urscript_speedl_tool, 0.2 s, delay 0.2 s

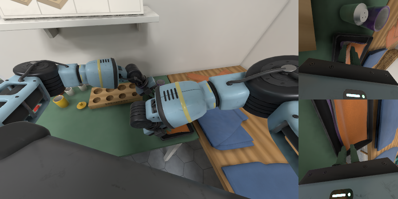R 83 453 192, 53 84 11, 82 -54 18, 13. L 34 453 414, 53 84 11, 82 -54 18, 13. Base. Head 15 50. Camera 495, 0 77 64, 100 0 0

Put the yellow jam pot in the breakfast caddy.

speedl(in_tool([-0.003, -0.013, -0.041, 0.05, 0.01, 0.00]), a=5) # right
rq_move(208) # right
speedl(in_tool([-0.004, -0.007, -0.039, 0.05, 0.01, 0.00]), a=5) # left
rq_move(209) # left
set_base([0.000, 0.000, 0.00])
set_head([0.00, 0.00])
